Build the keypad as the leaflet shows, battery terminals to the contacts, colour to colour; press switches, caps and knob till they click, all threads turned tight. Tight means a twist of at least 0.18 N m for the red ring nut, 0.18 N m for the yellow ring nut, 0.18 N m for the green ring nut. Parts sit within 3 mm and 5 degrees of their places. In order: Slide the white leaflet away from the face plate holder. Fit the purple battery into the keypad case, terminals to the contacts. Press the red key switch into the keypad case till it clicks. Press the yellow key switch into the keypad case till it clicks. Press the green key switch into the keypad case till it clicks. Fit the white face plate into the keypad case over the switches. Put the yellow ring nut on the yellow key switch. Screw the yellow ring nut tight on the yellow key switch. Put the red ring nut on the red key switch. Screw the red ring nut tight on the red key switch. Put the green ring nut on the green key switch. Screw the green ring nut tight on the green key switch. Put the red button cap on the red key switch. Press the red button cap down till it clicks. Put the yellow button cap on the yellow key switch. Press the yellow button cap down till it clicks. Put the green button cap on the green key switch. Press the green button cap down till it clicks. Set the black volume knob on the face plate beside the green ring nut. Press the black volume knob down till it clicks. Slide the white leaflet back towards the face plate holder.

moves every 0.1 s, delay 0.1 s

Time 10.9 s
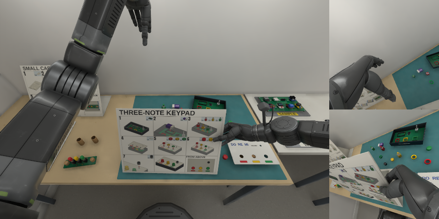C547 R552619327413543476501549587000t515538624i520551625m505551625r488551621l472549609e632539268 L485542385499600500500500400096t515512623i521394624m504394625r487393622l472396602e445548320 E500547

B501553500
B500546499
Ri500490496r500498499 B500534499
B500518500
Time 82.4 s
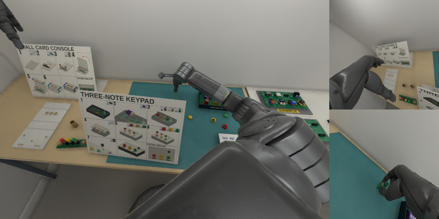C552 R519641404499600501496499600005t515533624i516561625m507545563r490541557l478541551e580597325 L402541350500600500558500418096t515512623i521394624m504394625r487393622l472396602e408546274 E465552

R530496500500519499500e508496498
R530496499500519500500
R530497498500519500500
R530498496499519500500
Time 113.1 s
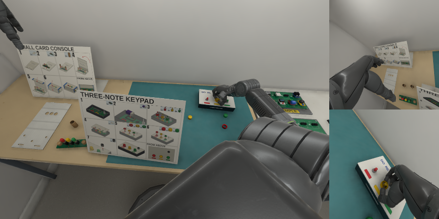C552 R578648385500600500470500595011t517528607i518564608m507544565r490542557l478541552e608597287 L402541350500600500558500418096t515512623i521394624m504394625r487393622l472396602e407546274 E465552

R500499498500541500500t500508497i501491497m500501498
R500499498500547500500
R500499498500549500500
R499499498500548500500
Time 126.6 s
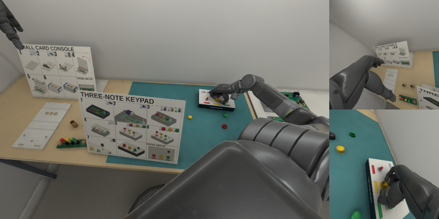C552 R578648386500600501431500572015t517525606i517567607m506543573r490540565l479539559e613585296 L402541350500600500558500418096t515512623i521394624m504394625r487393622l472396602e407546274 E465552

R500499499500506500500i500495500m500500501
R500498499500510500500i500495500
R499498498500518500500t500501500i500499500
R500499498500527500500t501504499i501498498m500500499r500500499l500500499
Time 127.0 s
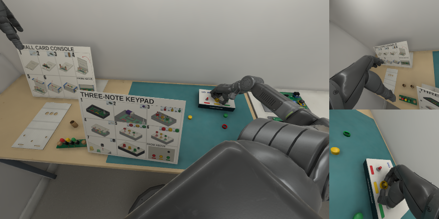C552 R578648386500600500439500579013t517525606i518563608m506543574r490540566l479539560e614585294 L402541350500600500558500418096t515512623i521394624m504394625r487393622l472396602e407546274 E465552

R500500498500533500500t501507498i501495497m500500497r500500497l500500497
R500499498500537500500t501508497i501493496l501500497
R499499498500541500500t501506498i501493497m500500497r500500497
R499498499500546500500t501507498i501491497m500500497r500500497l501501498
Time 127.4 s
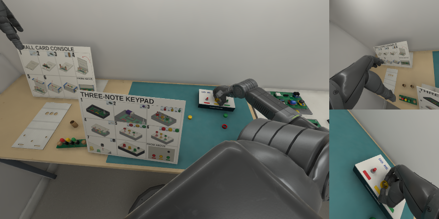C552 R578648385500600500476500597011t517528606i518563607m506544572r490540563l479539557e613589290 L402541350500600500558500418096t515512623i521394624m504394625r487393622l472396602e407546274 E465552

R500498499500549500500m500500497l500500498
R499498499500549499500m500500497r500500497l500500498
R499499499500549499500m500500497r500500497l500500498
R499499499500549500500
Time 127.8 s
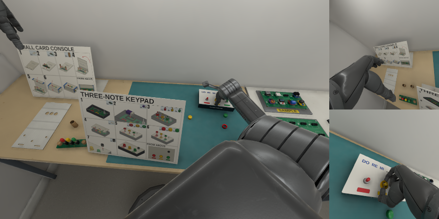C552 R579648385500600500551500586010t517528607i518563608m506544567r490540560l479540555e600604290 L402541350500600500558500418096t515512623i521394624m504394625r487393622l472396602e407546274 E465552

R499499498500549500500m500500497r500501498l500501498
R499499498499547500500
R499499499499541500500
R498499499499532499500m500501498r499501499l500501498
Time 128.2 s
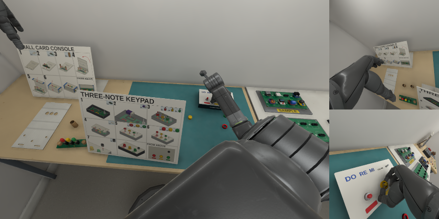C552 R579648384499600501594500534010t517528607i518563608m506544564r491541558l479541553e583614300 L402541351500600500558500418096t515512623i521394624m504394625r487393622l472396602e408546274 E465552

R499499499499519499500
hold
Rr500501499
hold
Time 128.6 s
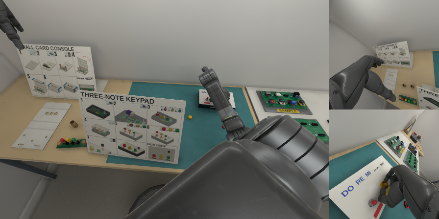C552 R578648384501600501599499512010t517529607i518563608m506545563r490542557l478542551e574615306 L402541350500600500558500418096t515512623i521394624m504394625r487393622l472396602e408546274 E465552

Rt500505498i501493497
R499499499500496500500t500502499i500498499
R499499499500489500500t500499500i500501500r500499501
R500499499500474500500t500498500i500501500e527495483
R501499499500459500500t500497500i500501500
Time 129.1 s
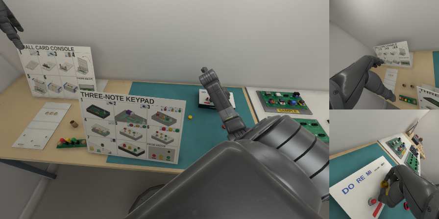C552 R578648384501600500598499519011t517529607i517565609m506545563r490542556l478542551e576615305 L402541351500600500558500418096t515512623i521394624m504394625r487393622l472396602e408546274 E465552

R501499499500451500500t500497500i500502500
R501499500500449500500t499497500i499503500
R500499500500449500500
R499499500500449500500t499500500i500502500
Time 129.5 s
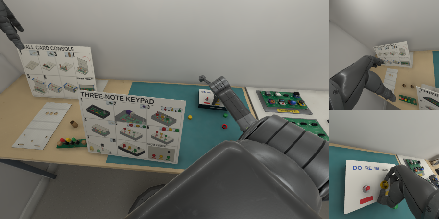C552 R579649385501600500566500575016t517525607i517567608m506545563r490541557l478542551e593610293 L402541351500600500558500418096t515512623i521394624m504394625r487393622l472396602e407546274 E465552

R499499500500449501500t500501500e541461489
R500499501500449501500
R500499500500453501500
R500499500500457500500
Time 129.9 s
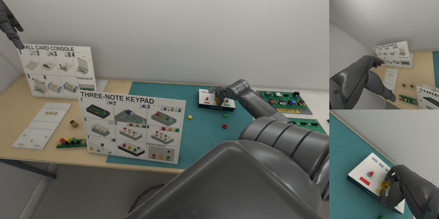C552 R578648385501600500498500600017t516525607i517568608m506545563r490541557l478542551e610594289 L402541351500600500558500418096t515512623i521394624m504394625r487393622l472396602e407546274 E465552

R500499500500461500500e511470517
R500499501500465500500
R499499500500471501500
R498499500500477501500
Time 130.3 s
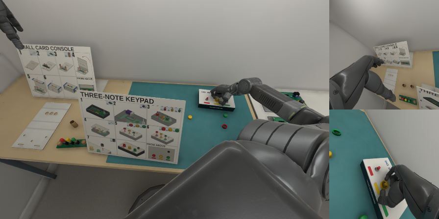C552 R578648385501600500444500583017t516525607i517568608m506545563r490541557l478542551e615581295 L402541350500600500558500418096t515512623i521394624m504394625r487393622l472396602e407546274 E465552

R498498499500486500500
R499498499500494500500i499500501
hold
hold
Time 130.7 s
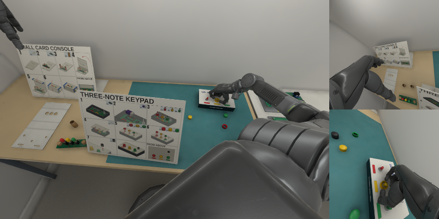C552 R578648386500600500427500568017t516525607i517569608m506545563r490541557l478542551e614581298 L402541350500600500558500418096t515512623i521394624m504394625r487393622l472396602e407546274 E465552

R500499498500501500500t501501499i501496499m500499512r500499509l501497509
R500500498500503500500i501494499
R500499499500506500500i501494499
R500498499500509500500i500495500
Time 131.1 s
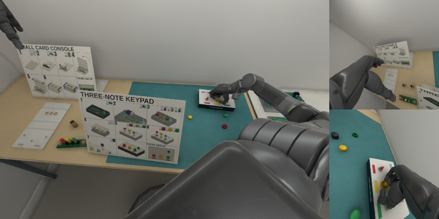C552 R578648385500600500428500569014t517525606i518565608m506543572r490540564l479539558e614581298 L402541350500600500558500418096t515512623i521394624m504394625r487393622l472396602e407546274 E465552

R500499498500518499500t500502500i500499499
R500499498500528499500t501505499i501497498m500500498r500500498l500501498
R500499498500533500500t501508498i501494497m500500497r500500497l501500497
R500499498501535501500i501493497m500500497l501500497e496518486
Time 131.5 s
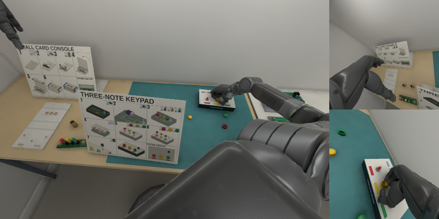C552 R578649385501600499448501585012t517527606i518564607m506543574r490540566l479539559e616580295 L402541350500600500558500418096t515512623i521394624m504394625r487393622l472396602e407546274 E465552

R500499498501540500500t501507498i501491497m500500497r500500497l501500497
R500498498500545500500m500500497r500500497
R500498498500549500500m500500497l500500498
R500499498500553499500m500500497r500500497l500500498
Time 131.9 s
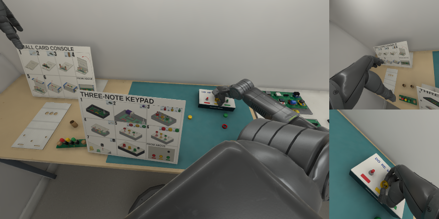C552 R578648385500600500501500600010t517529606i518563608m506544570r490540562l479539555e612591289 L402540350500600500558500418096t515512623i521394624m504394625r487393622l472396602e407546274 E465552

R499499498500553499500
R499499498500552500500t500507497m500500497r500501497l500501498
R499499498500552500500
R499499498500551499500m500500497
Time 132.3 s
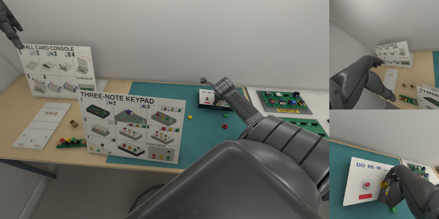C552 R579648384499600500570500572010t517529607i518563608m506544566r490540559l479539553e596607295 L402540350500600500558500418096t515512623i521394624m504394625r487393622l472396602e407546274 E465552

R499499498500544499500m500501498r499501498l500501499
R499499498499534500500
R499499498499519500500
Rm500501499r500502499l500501499
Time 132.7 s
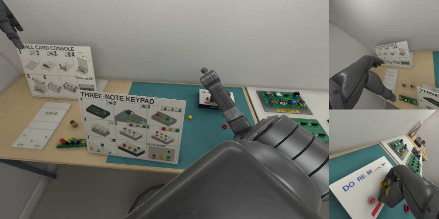C552 R578648384500600501598500521010t517529607i518563608m506544564r490542557l479541552e579613305 L402541350500600500558500418096t515512623i521394624m504394625r487393622l472396602e408546274 E465552

R500499498500501500500
hold
R500499499500499500500t500505497i501494497
R500499499500496500500t500502499i500498499r500499500
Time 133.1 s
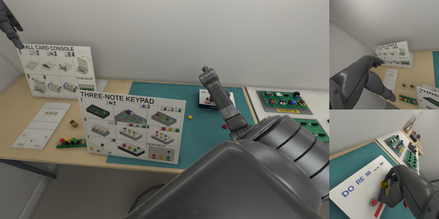C552 R578648384500600500599500510011t517529607i518563608m506545563r490543556l478542551e577613307 L402540350500600500558500418096t515512623i521394624m504394625r487393622l472396602e407546274 E465552

R500498499500489500500t500499500i500501500e512496494
R501499499500472500500t500498500
R501499500500455500500t499497500i500501500
R501499500500447500500t499497500i500502500e549481468
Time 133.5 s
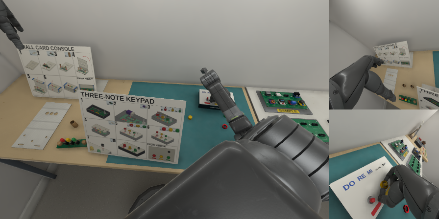C552 R579649384500600500596500530013t518527607i517565608m506545563r490542556l478542551e583612303 L402541350500600500558500418096t515512623i521394624m504394625r487393622l472396602e408546274 E465552

R500499500500445500500t499497500i500503500
R499499500500444500500
R499499500500445501500i499503501e542461481
R499499501500446501500t499499500
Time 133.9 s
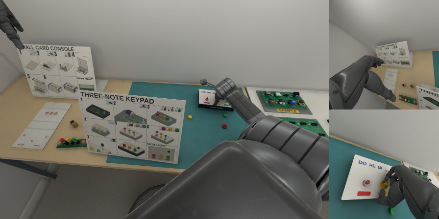C552 R579649385501600499555500584017t517524607i517567608m506545563r490542556l478542551e602602292 L402541351500600500558500418096t515512623i521394624m504394625r487393622l472396602e407546274 E465552

R499499501501448501500
R499499500501454501500t500501500
R499500500500461501500t501502500
R499500500500464500500e505476518
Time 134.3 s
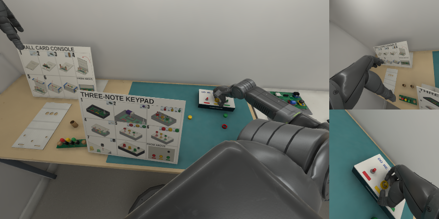C552 R578649385500600500474500597019t516523607i517569608m506545563r490542556l478542551e615583292 L402541351500600500558500418096t515512623i521394624m504394625r487393622l472396602e407546274 E465552

R499500500500466500500t500501500i500500501
R499499499500468500500
R498499499500471500500
R498499499500481500500
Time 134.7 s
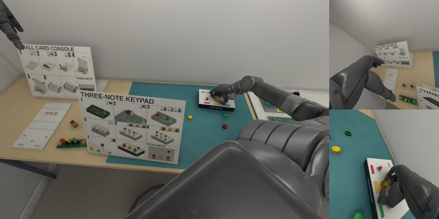C552 R578649386501600500436500576017t517525607i517568608m506545563r490542556l478542551e616577298 L402541350500600500558500418096t515512623i521394624m504394625r487393622l472396602e407546274 E465552

R499499499500492500500
R499499498499498500500
hold
R499500499500500500500t501501499i500498500m500498506r500499505l501498504
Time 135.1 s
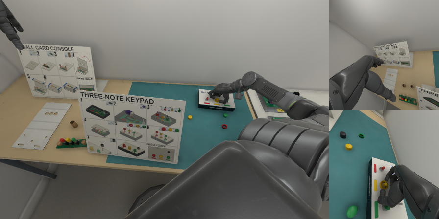C552 R578648386500600500420500560017t516525607i517568608m506545563r490542556l478542551e614578301 L402541350500600500558500418096t515512623i521394624m504394625r487393622l472396602e407546274 E465552

R499500499t501505500i501494500m500498512r500498510l501497509
R499499498500502500500t501501500
R500499498500505500500t500499500i501495500
R500499498500508500500t500501499i500499499
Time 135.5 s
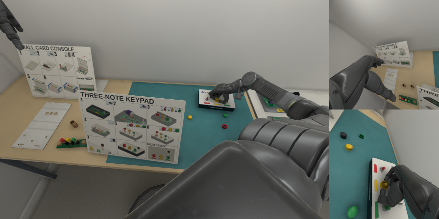C552 R578648386500600500420500561013t517526607i518564608m506543573r490540564l479539558e614578301 L402541350500600500558500418096t515512623i521394624m504394625r487393622l472396602e407546274 E465552

R500500498500515499500t500505498i500497498m500500499r500500499l500501499
R500500498500525499500t501508497i501494496m500500497r500500497l501500497
R500499498500529500500t501507497i501493497l501500497
R500499498500528501500t501507498i501492497m500500497r500500497l501500497
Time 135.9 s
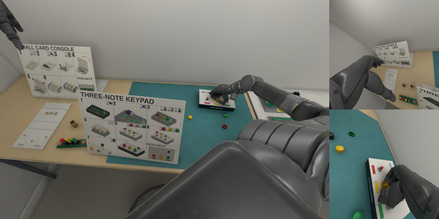C552 R578649385501600500436501577011t517528606i518563607m506543573r490540564l479539558e616576298 L402541350500600500558500418096t515512623i521394624m504394625r487393622l472396602e407546274 E465552

R500499498500529500500m500500497r500500497
R500499498500532500500m500500497l500500498
R500499498500537500500m500500497r500500497l500500498
R500499498501543500500
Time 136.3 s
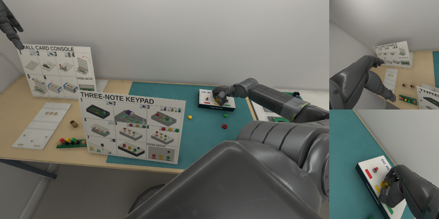C552 R578649385500600500473500596010t516529606i518564607m506543569r490540561l479539555e617578294 L402541350500600500558500418096t515512623i521394624m504394625r487393622l472396602e407546274 E465552

R500499498501548500500m500500497r500501497l500501498
R500499498500550500500
R500499498500549500500m500500497l500501498
R499499498500549499500m500501498r500501499l500501499
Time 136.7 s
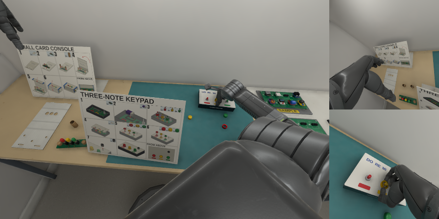C552 R578649385499600500530500595010t517529606i518564608m506543566r490541558l479540553e607596292 L402541350500600500558500418096t515512623i521394624m504394625r487393622l472396602e407546274 E465552

R499499498500550499500e460526527
R499499498500549500500
R499498498500543500500m500501499r499501499l500501499
R499498498499536500500
